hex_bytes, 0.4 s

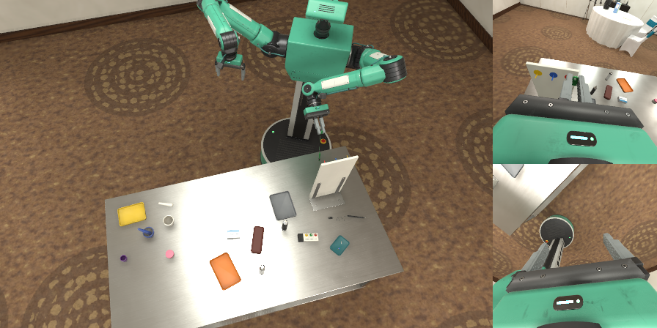R -84 1229 1184, 0 100 0, -97 0 23, 110. L 345 1348 938, 20 37 -91, -98 0 -22, 11. Base. Camera 2642, -1 87 49, 100 1 0

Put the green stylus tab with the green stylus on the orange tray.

7FE8018008008008000007FD8007FB800800800EEDAE53F07B6
